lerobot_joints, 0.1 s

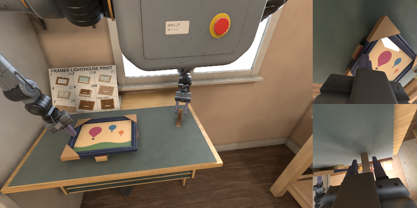R joints 56 24 -105 67 -72 30 155, 269 -124 52, -70 33 -63, -43 -90 0, 45. L joints -44 99 -35 112 1 0 120, 176 457 79, 16 -27 -95, 33 -89 31, 0. Torso joints 706. Base. Camera -423 144 598, 82 -14 -55, -18 -98 -2
{"right_j1.pos": 56.1, "right_j2.pos": 23.9, "right_j3.pos": -105.5, "right_j4.pos": 67.4, "right_j5.pos": -71.6, "right_j6.pos": 29.6, "right_j7.pos": 154.6, "right_grip.pos": 48, "left_j1.pos": -43.6, "left_j2.pos": 99.1, "left_j3.pos": -35.1, "left_j4.pos": 111.5, "left_j5.pos": 0.5, "left_j6.pos": -0.3, "left_j7.pos": 119.9, "left_grip.pos": 0, "t1.pos": 705.8, "forward.pos": 0.0, "left.pos": 0.0, "turn_left.pos": 0.0}

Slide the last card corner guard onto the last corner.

{"right_j1.pos": 54.4, "right_j2.pos": 23.5, "right_j3.pos": -105.3, "right_j4.pos": 67.5, "right_j5.pos": -70.3, "right_j6.pos": 28.2, "right_j7.pos": 155.2, "right_grip.pos": 34, "left_j1.pos": -43.6, "left_j2.pos": 97.8, "left_j3.pos": -34.1, "left_j4.pos": 110.9, "left_j5.pos": -0.7, "left_j6.pos": -0.5, "left_j7.pos": 119.3, "left_grip.pos": 2, "t1.pos": 705.3, "forward.pos": -0.2, "left.pos": 0.0, "turn_left.pos": 0.0}
